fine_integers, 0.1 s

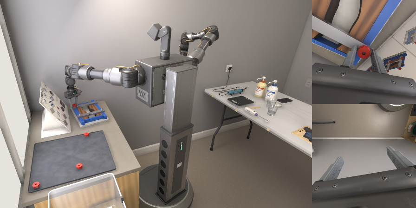R 364 -505 300, 0 0 -100, 0 100 0, 110. L 634 446 82, 0 0 -100, -21 98 0, 37. Base. Camera -939 873 869, 69 -57 -45, -62 -78 4
36443,-50467,29956,1,31416,2,11000,63403,44645,8167,-3303,31235,69,3692,0,0,0

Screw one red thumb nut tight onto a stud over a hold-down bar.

36441,-50455,29944,1,31417,3,11000,63332,44594,8152,-11408,29279,71,2492,11,2,-1
